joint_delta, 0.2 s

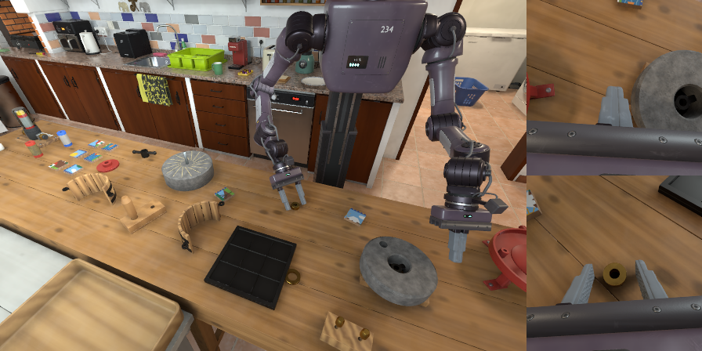R joints -32 30 1 112 -31 -22 -158, 405 -208 18, 61 38 -69, 53 -85 0, 54. L joints 20 14 -16 87 -23 -69 -137, 636 177 103, 55 1 -84, 3 -100 0, 0. Torso joints 849. Base. Camera 1034 -245 636, -78 -9 -62, -11 99 -1

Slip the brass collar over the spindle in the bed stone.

R500500498503504494497460 B500500500
